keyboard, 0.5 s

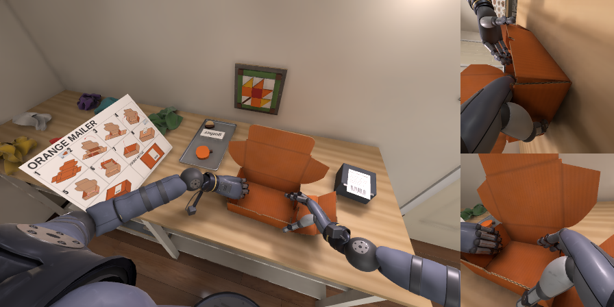R 192 589 284, -72 64 28, 24 -15 96, 96, tips 15 -12 123, 21 104 125, 4 107 125, -13 106 122, -30 105 101. L 28 636 398, 30 76 58, -91 4 42, 22, tips 15 -28 124, 21 -66 126, 4 -63 125, -12 -60 122, -28 -62 109. Base. Camera 663, 0 73 68, 100 0 0

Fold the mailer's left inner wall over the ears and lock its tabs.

R> d13 r27 w12 k11 q10 j2 x1 little 1 0 0 L> x2
